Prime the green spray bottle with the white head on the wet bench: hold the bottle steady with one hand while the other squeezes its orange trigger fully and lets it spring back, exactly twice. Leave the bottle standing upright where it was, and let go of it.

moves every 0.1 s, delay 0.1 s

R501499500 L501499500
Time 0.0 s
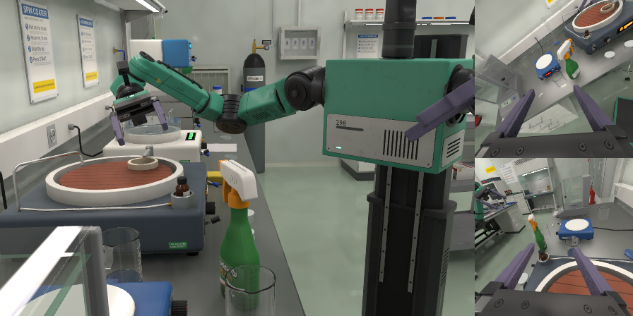C514 R451541460533533412407529476080e496543543 L556526386417555496522539589080e645553393

R505500497500499501500 L496504501501502499500
R511501491501499503500 L488511502502506498500
R518503484502498505500 L478518501504511497500
R524504478503497506500 L470524501506515496500
R528505475503496507500 L466528500506517495500e478497486
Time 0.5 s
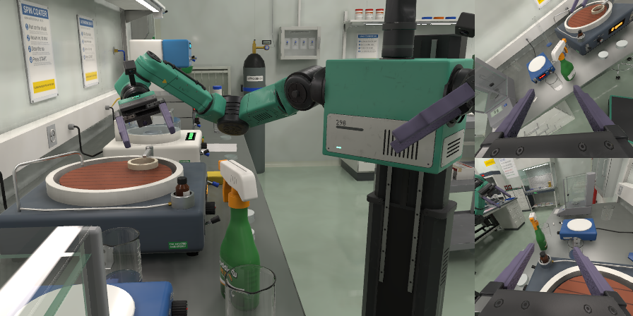C514 R458542454534538414406524474080e497545543 L547534387420559512537532587080e643550390

R529505475503496507500 L466529499506517495500e466503486
R528504476503496507500 L465528501506517495500
R528504476502497507500 L465528502506517495500
R528504476502497507500 L465528502506517495500
R528505476503496508500 L466528502506517495500
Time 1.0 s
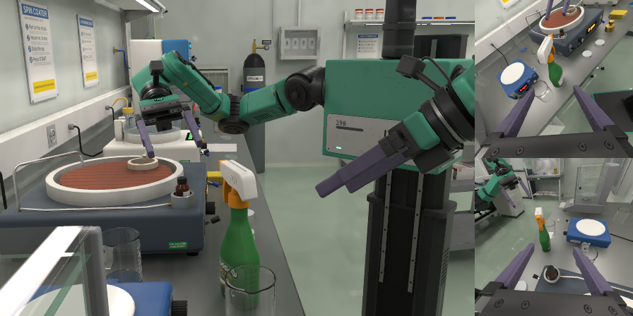C514 R473545440533547418406513469080e496543544 L528549386436564543566517573080e621552384

R527505475503496508500 L466528502506517495500
R527506475502497507500 L467528503506517495500
R524506477502497506500e489465497 L470526505506515496500
R520507480502497506500 L475523507504513496500
R514506485501498505500 L483517508503509497500
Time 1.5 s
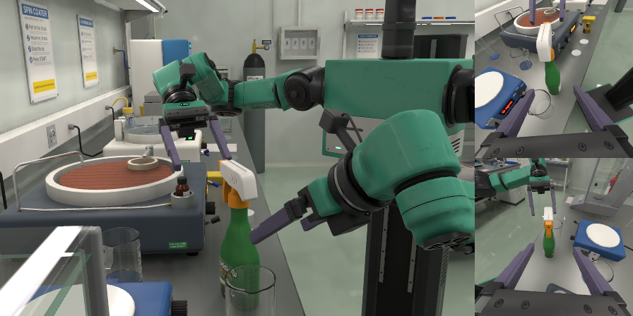C514 R485549428532555423407503463080e492532543 L512563388457562565585503553080e599549384

R509504491500499503500 L491510508502506499500
R504502496 L497505505500503500500
hold
R501499501500500500500 L500500501
hold
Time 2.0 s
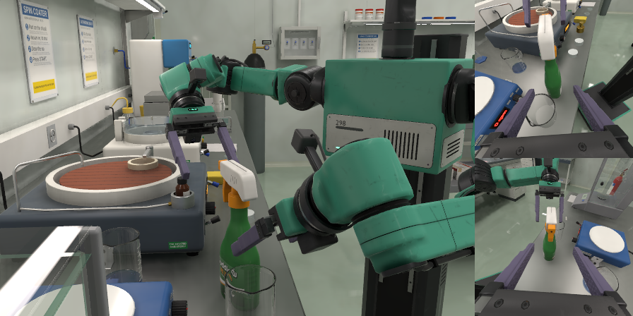C514 R488551424531557424408500462080e490518541 L508567390464562570589500546080e589546386

hold
hold
hold
R502499502
R503498503 L503498501
hold
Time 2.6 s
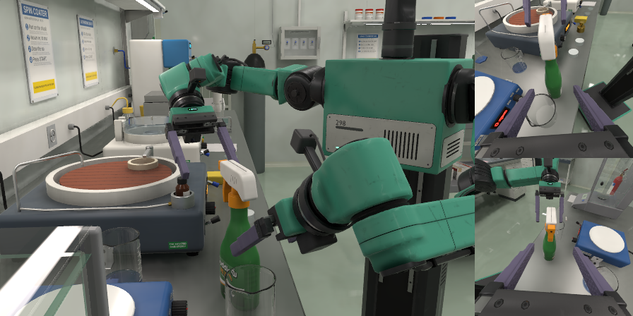C514 R488551424532557424408500462080e490517541 L508567390463562570589500546080e589546386

hold
hold
R502499501 L496506509
L491513518500500500491
L489517523
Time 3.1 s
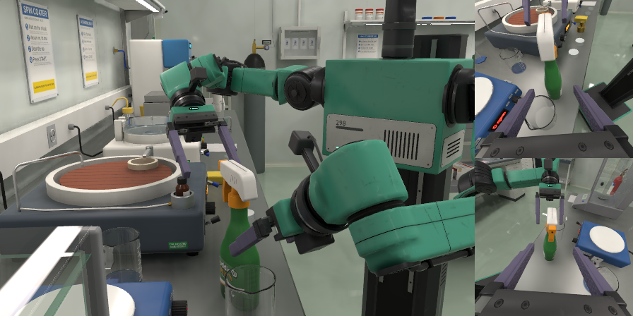C514 R488550424532557424408500462080e490518541 L507569393464562570589500546080e589547387

L489519524
L489521525
L489520525
L492515519
L495510513
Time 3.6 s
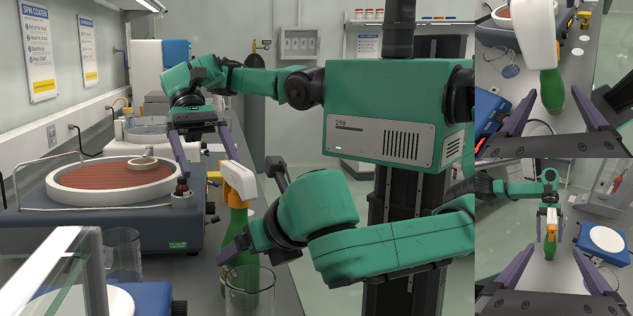C514 R488550424532557424408500462080e490518541 L499581406464562570589500546071e587554392

L498505507
L500501502
hold
L502499500500500500460
L502499500500500500460
L501499500500500500460
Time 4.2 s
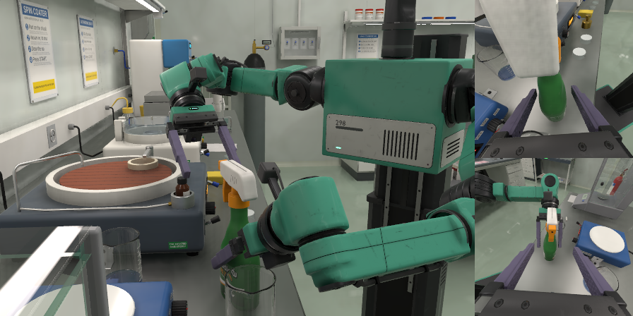C514 R488550424532557424408500462080e490518541 L499582408464562570589500546071e587555393

L501499500500500500460
L501499500500500500490
L501499500500500500490
L501499500500500500490
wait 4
L501498501500497501500
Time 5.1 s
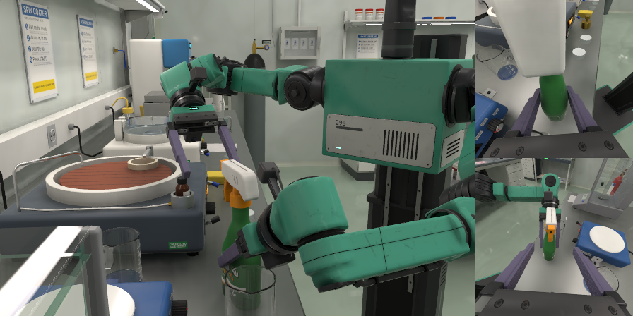C514 R488550424532557424408500462080e490518541 L499582408464562570589499546050e587554393

L500497501500494501500
L500496501500489500500
L500495502500485500500
L500495503500483501500e521515502
L499495503501483501500e519514504
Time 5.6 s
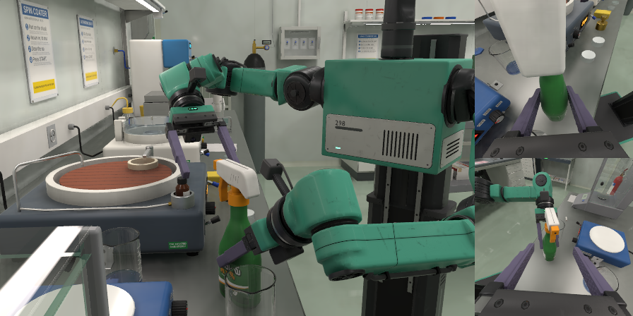C514 R488550424532557424408500462080e490518541 L497581408449562559576500565050e596560393

L499496502501483501500e518511503
L499495502501482501500e517509502
L500495502500482500500
L500496503500483500500
L500497503500483501500
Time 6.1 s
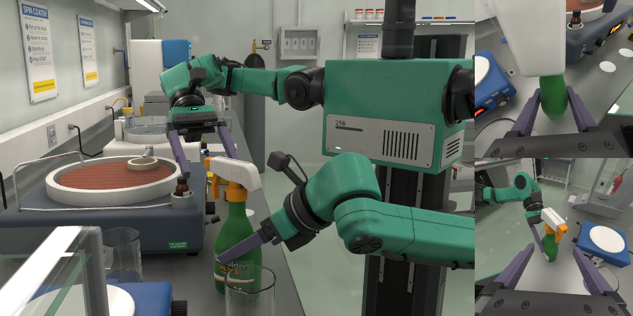C514 R488550424532557424408500462080e490518541 L496580409432562539550500586050e605565394

L500498503501483501500
L500498503501483500500
L499498503500483500500
L499498503500483501500
L500498503500483501500
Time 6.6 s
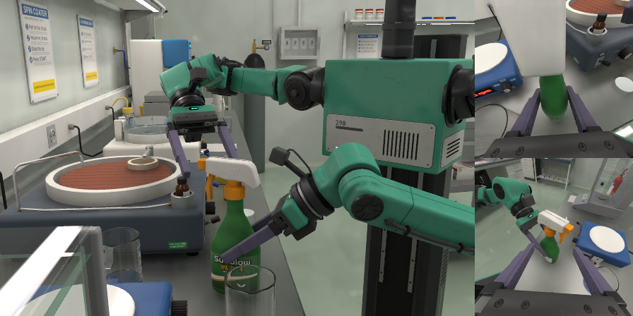C514 R488550424532557424408500462080e490518541 L495581410424562518523500597050e609567395

L500498503500483500500
L500498503500483500500
L500498502500483500500
L501499502500483501500
L501500502500482501500
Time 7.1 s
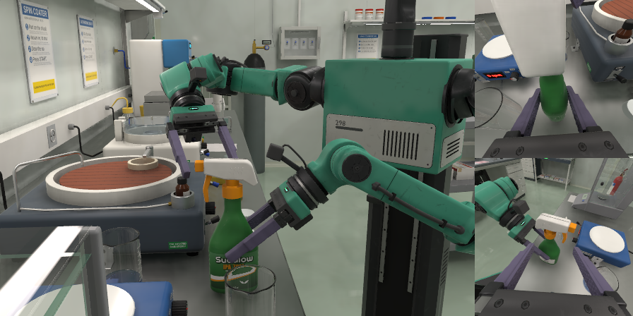C514 R488550424532557424408500462080e490518541 L494581412422562490487500599050e606571400

L501500503500483500500e486505511
L501499503500486500500e484488491
L501499501500489500500e484473474
L502500499500492500500e488476477
L502500499e493486488
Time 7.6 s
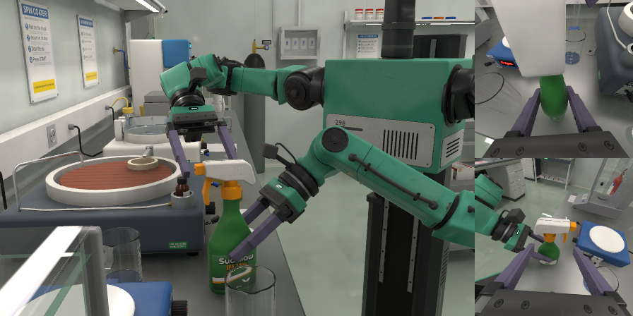C514 R488550424532557424408500462080e490518541 L494582412427562471464500593050e600567397

L503499500500498500500e498494495
Le499497499
L502498501
hold
R503501500
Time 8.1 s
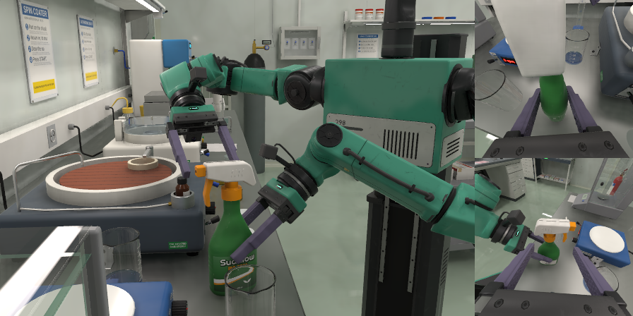C514 R488550424532557424408500462080e490518541 L494582412428562469461500592050e598563394

R506507491
R509514481500501501500
R512519473
R514521471500501500500
R514517476
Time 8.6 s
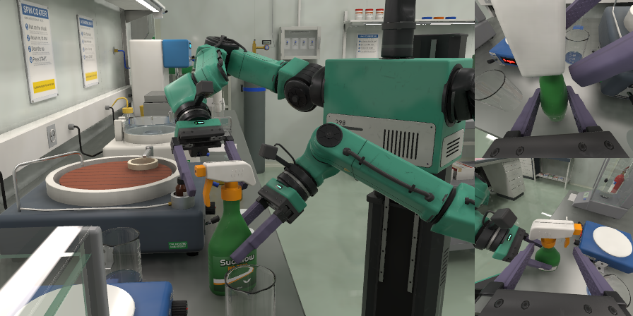C514 R492557415531558424407500462080e488504533 L494582412428562469461500592050e598563394

R512511485
R507504493
hold
R502499501
hold
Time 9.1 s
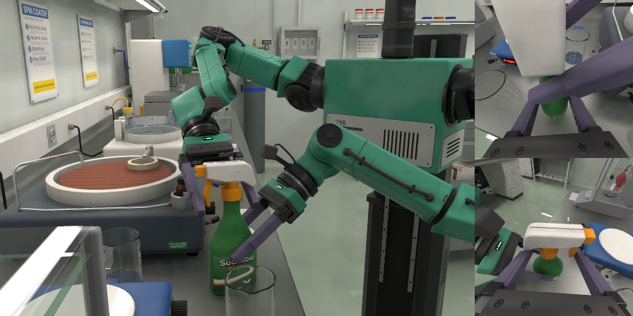C514 R495562409530558424407500463080e486499523 L494582412428562469461500592050e598563394

R502499501500500500460
R502499500500500500460
R502499500500500500460
R500499500500500501490
R500498500499500501490
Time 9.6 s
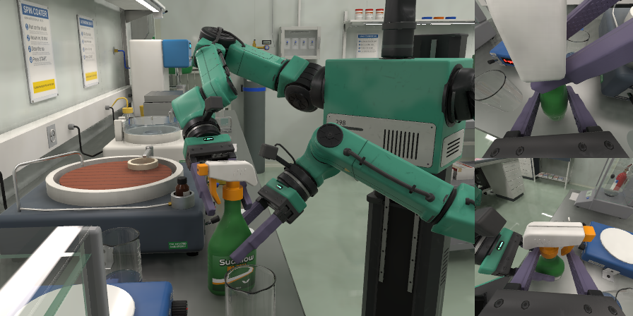C514 R496562409531558424407501463051e486499523 L494582412427561469461500592050e598563394

R500498500499500501490 L503499501500501500500
R500498500499500502490
hold
L503499501
hold
hold
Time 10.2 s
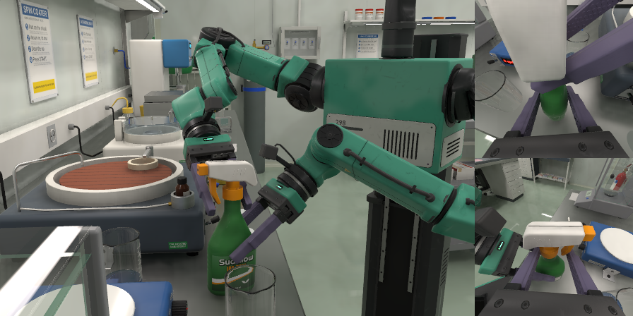C514 R496562409531557424407502463050e486499523 L494582412427561469461500592050e598563394

R500498500500499502530
hold
hold
hold
hold
hold
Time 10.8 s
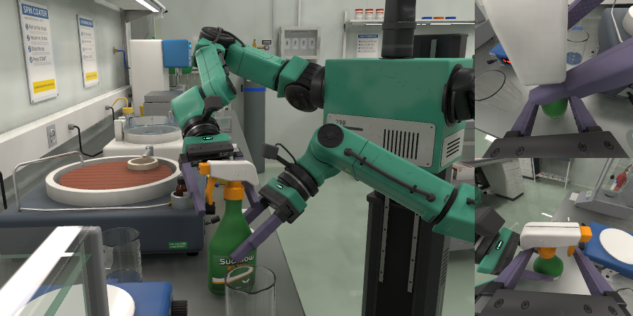C514 R495562409531558424407500463080e486499523 L494582412427561470462500592050e598563394

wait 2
R501499500500500500460
R501499500500500500460
R502499501500500500460
R502499501500500500475
hold
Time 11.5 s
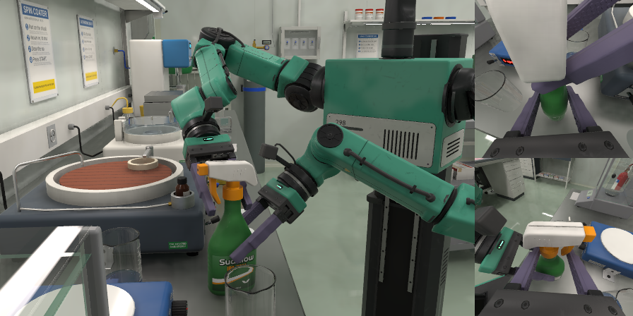C514 R496562409531558425407501462050e485499523 L494582412427561470462500592050e598563394

hold
hold
hold
R502499500500500500500
hold
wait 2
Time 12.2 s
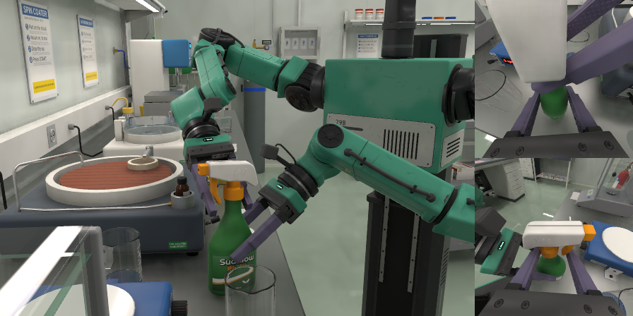C514 R496562409532558425407503463049e485500523 L494582412427561470461500592050e598563394

R501499500500500500500
hold
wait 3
R501499500499500502531
hold
hold
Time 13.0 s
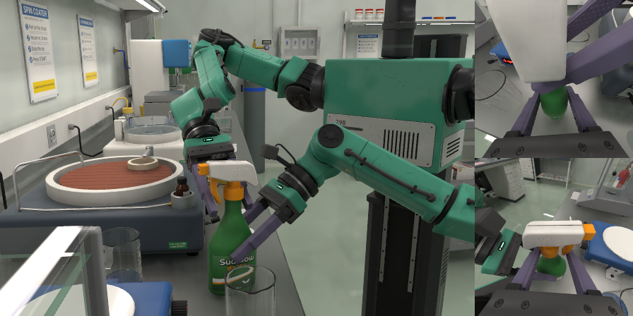C514 R496562410533557425407505463049e485500523 L494582412427561470462500592050e599563394

R502500501
hold
hold
R500496503500500502500 L501499500500501500500
R495491508499500503500 L500499500500504500500
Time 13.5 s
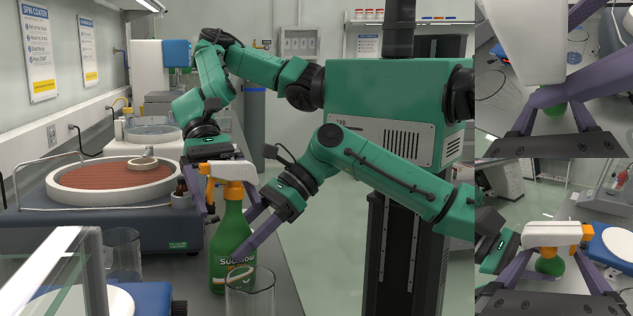C514 R496562409532557425407503463080e485500523 L494582412427562470462500592050e598563394

R491485516 L501498500500509501500
R488479526 L501497499499514501500
R490478528 L502496499499514501500
R494483522 L502496499500511501500
R495487517 L502495499500509501500
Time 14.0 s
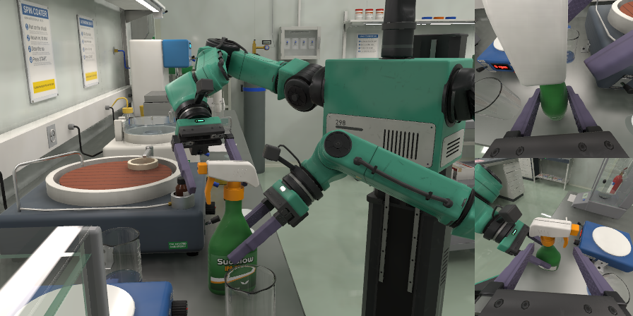C514 R490553420530557424407500463080e490509538 L494582412423562485481500598050e604560389

R496488516 L502496498500509501500
R497488517 L502497499500510501500
R497487518 L502496499500513500500
R496488516 L504496498499516500500
R499493509 L504496498500517501500
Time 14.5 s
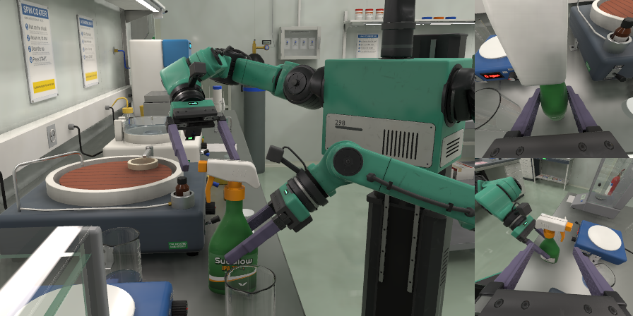C514 R487547428530557424407500463080e495508544 L494581411422562502502500600050e609556386

L503497498500517501500
L503498497500517501500
L503498498500517501500
R502499502 L504498498500517500500
L504498498500518500500
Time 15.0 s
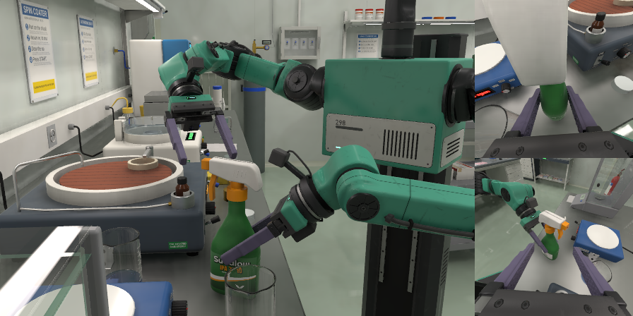C514 R486546429530557424407500463080e495507545 L495581410425562524531500595050e611554385

L504497498500518501500
L503498498500517501500
L503499498500517501500
L504499499500518501500
L504498499499518500500
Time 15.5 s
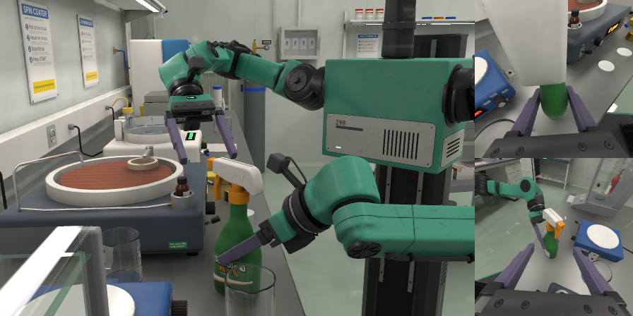C514 R486546430530557424407500463080e495507545 L496581409437562548560499580050e605555386

L504499498499517500500
L504500498500517500500
L504500499500516501500
L504499500500514501500
L504499500500510500500
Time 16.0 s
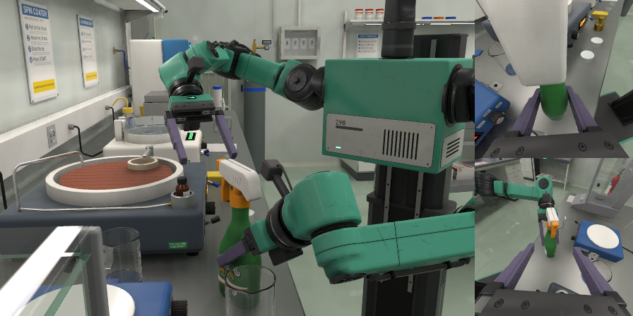C514 R486546430530557424407500463080e495507545 L498582408456561565583500556050e594552388

L503500500500506500500
L502501500500503500500
hold
hold
hold
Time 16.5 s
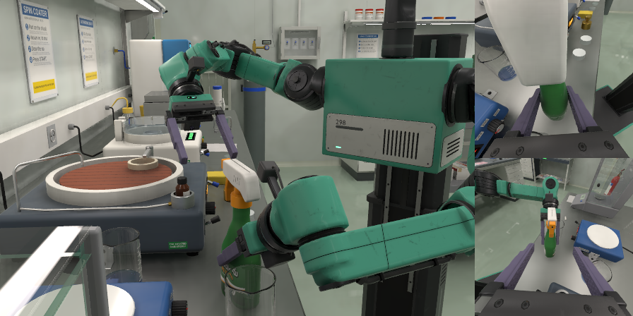C514 R487546430530557424407500463080e495507545 L498582408464561570589500546050e589550389

R501499500
L501498500
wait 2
L502498500
hold
L502498500500500500500
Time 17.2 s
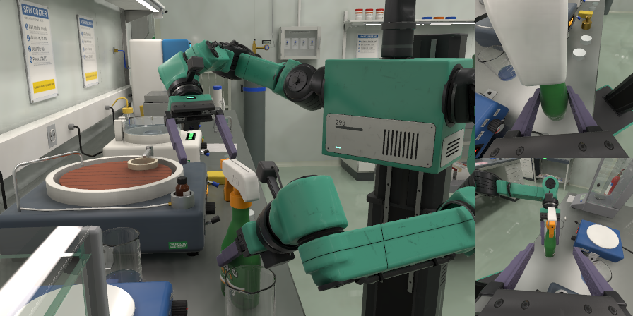C514 R486546430531557424407500463080e495507545 L498582408464562570589500546050e589550389

hold
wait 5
L502498500500500500521
L502499500
hold
hold
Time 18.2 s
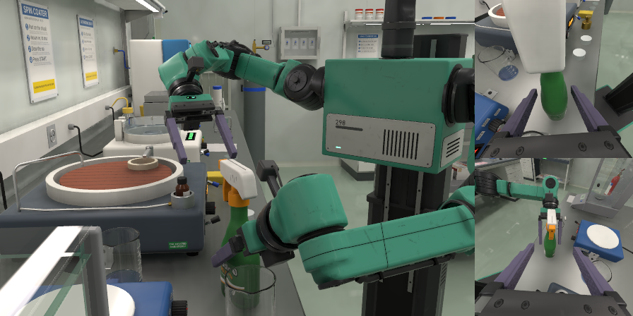C514 R486546430531557424407500463080e495507545 L498581408464562570589500546071e589549389

hold
L503497497
L506494492
L511485481
L517474470
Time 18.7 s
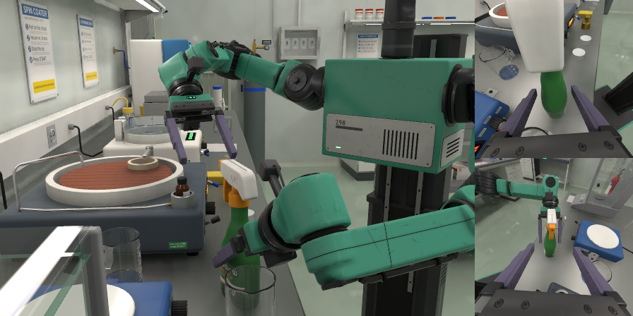C514 R486546430531557424407500463080e495507545 L499581406464562570589499546071e589549388

L520467463
L521465462
L519470468
L515477476
L509486486
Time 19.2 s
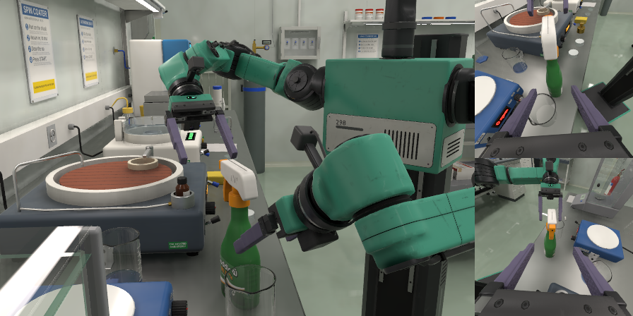C514 R487546430531557424407500463080e495507545 L509565388464562570589500546071e592540383

L504494495
hold
hold
hold
hold
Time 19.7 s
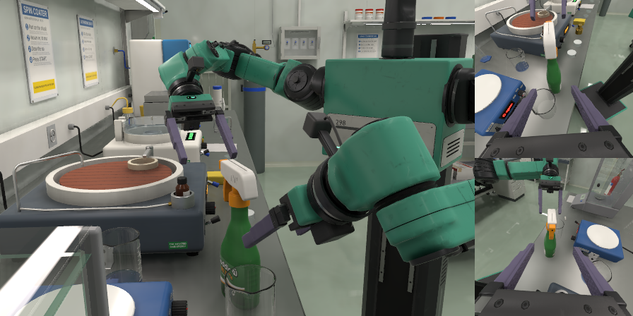C514 R486546430531557424407500463080e495507545 L511562384464562570589499546071e591537382

hold
hold
hold
hold
hold
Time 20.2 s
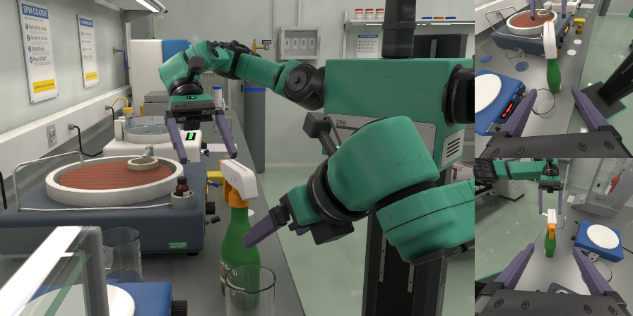C514 R486546430531557424407500463080e495507545 L511562384464562570589499546071e591537382

done
